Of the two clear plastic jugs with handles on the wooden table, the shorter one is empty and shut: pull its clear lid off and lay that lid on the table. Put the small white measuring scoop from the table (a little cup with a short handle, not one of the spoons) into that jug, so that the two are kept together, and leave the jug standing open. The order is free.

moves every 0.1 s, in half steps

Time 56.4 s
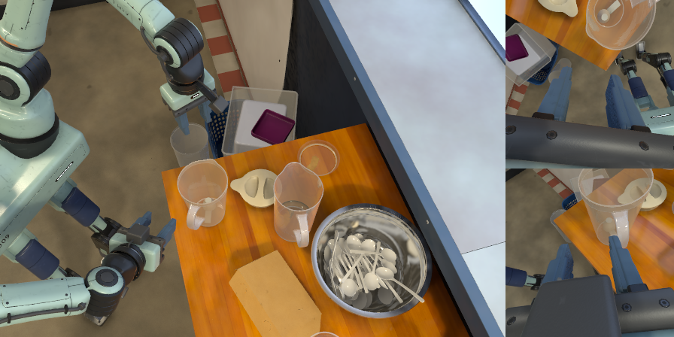C560 R449735352526554580596498470046e370667290 L467708396500600500419500441042e407631438

done
